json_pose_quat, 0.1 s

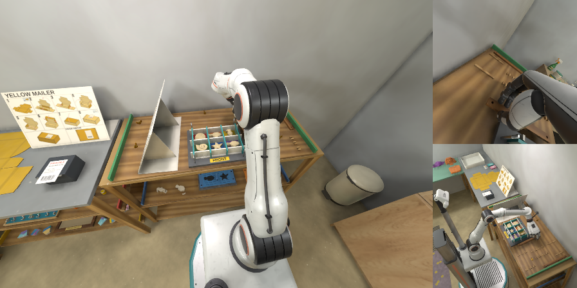R 683 -127 60, 0 -2 -100, 0 -100 2, 15, tips 21 47 176, 35 83 178, 10 84 178, -14 58 81, -31 58 73. Base. Camera 18 144 652, 63 -10 -77, -16 -99 0
{"arm": {"position": [0.683, -0.127, 0.060], "rotation": [0.008, 1.000, -0.001, 0.002], "gripper": 0.015, "thumb": [0.021, 0.047, 0.176], "index": [0.035, 0.083, 0.178], "middle": [0.010, 0.084, 0.178], "ring": [-0.014, 0.058, 0.081], "little": [-0.031, 0.058, 0.073]}, "base": [0.000, 0.000, 0.000]}

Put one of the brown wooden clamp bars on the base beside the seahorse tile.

{"arm": {"position": [0.680, -0.124, 0.102], "rotation": [0.008, 1.000, -0.001, 0.001], "gripper": 0.000, "thumb": [0.025, 0.081, 0.163], "index": [0.031, 0.066, 0.172], "middle": [0.008, 0.069, 0.170], "ring": [-0.015, 0.059, 0.081], "little": [-0.030, 0.058, 0.073]}}
